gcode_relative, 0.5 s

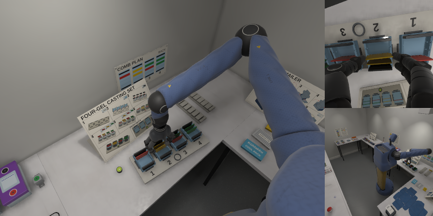R 603 -140 76, -1 -6 -100, 17 98 -6, 75, tips 0 -46 176, 15 45 179, -15 57 178. Base. Camera 196 169 1001, 51 -38 -77, -55 -83 5

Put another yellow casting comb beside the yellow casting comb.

G91 G1 X-0.2 Y-3.7 Z-11.1 A3.5 B0.2 C0.0 S59.9
